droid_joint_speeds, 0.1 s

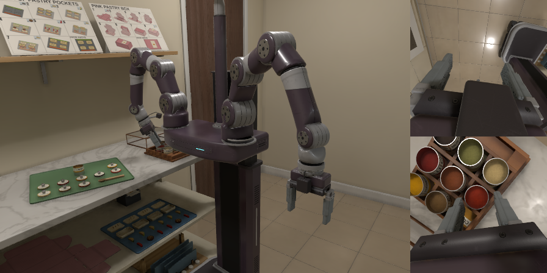R joints 88 22 34 111 -35 35 -16, -5 -432 77, -33 27 -90, 63 77 0, 55. L joints 72 20 32 100 0 27 -71, 172 527 98, 0 0 -100, 0 -100 0, 94. Torso joints 765. Base. Camera 885 858 542, -67 -69 -27, -71 71 -4

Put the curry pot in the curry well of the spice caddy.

[-0.82, -0.02, -0.04, -0.01, 0.03, 0.04, -0.06, 0.38, 0.01, 0.00, 0.00, 0.00, 0.01, 0.00, -0.02, 0.00, 0.000, 0.000, 0.000, 0.00]
